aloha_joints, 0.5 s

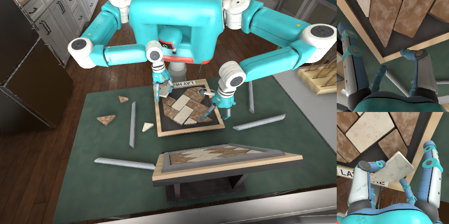R joints 79 29 -77 123 -106 82 33, 295 -13 63, 3 15 -99, -23 -96 -15, 48, tips 0 -30 123, 80 0 120, 0 31 123, -80 0 120. L joints 71 67 -74 119 -95 81 -73, 399 259 69, 0 0 -100, -76 -64 0, 46, tips 0 30 123, 93 0 112, 0 -30 123, -90 0 114. Torso joints 405. Base. Camera 832 152 629, -57 -16 -81, -21 98 -5
[1.246, 1.174, -1.284, 2.080, -1.653, 1.409, -1.271, 0.36, 0.000, 0.030, 0.123, 0.093, 0.000, 0.112, 0.000, -0.030, 0.123, -0.090, 0.000, 0.114, 1.375, 0.499, -1.343, 2.139, -1.849, 1.431, 0.572, 0.38, 0.000, -0.030, 0.123, 0.080, 0.000, 0.120, 0.000, 0.031, 0.123, -0.080, 0.000, 0.120, 0.405, 0.000, 0.000, 0.000]

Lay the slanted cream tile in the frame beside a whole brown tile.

[1.246, 1.175, -1.284, 2.073, -1.649, 1.412, -1.296, 0.37, 0.000, 0.030, 0.123, 0.096, 0.000, 0.108, 0.000, -0.030, 0.123, -0.094, 0.000, 0.110, 1.392, 0.290, -1.348, 2.050, -1.936, 1.476, 0.891, 0.26, 0.000, -0.024, 0.121, 0.080, 0.000, 0.120, 0.000, 0.023, 0.120, -0.079, 0.000, 0.120, 0.405, 0.000, 0.000, 0.000]
